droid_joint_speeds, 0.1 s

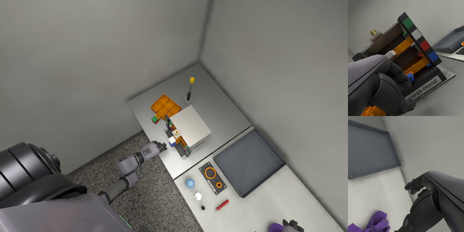R joints -36 30 126 -6 -59 14, 300 -425 260, -4 -39 -92, 100 6 -7, 96, tips 15 -12 123, 26 105 124, 5 106 125, -16 106 122, -40 102 103. L joints -29 -3 69 -32 34 18, 279 181 73, 54 -17 -83, -79 26 -56, 21, tips 15 -29 124, 22 -65 125, 5 -65 125, -11 -40 66, -27 -38 59. Torso joints 707. Base. Head 39 69. Camera 203 35 994, 28 23 -93, 63 -78 0

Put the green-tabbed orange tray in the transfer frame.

[0.02, -0.05, 0.00, -0.01, -0.01, -0.04, 0.00, 0.000, 0.000, 0.000, 0.000, 0.000, 0.000, 0.000, 0.000, 0.000, 0.000, 0.000, 0.000, 0.000, 0.000, 0.000, 0.01, 0.19, 0.06, -0.02, -0.06, 0.28, 0.76, -0.001, 0.016, 0.005, -0.005, -0.012, 0.006, 0.000, -0.022, 0.001, 0.000, 0.000, 0.000, 0.000, 0.000, 0.000, 0.000, 0.000, 0.000, 0.00, 0.00, 0.00]
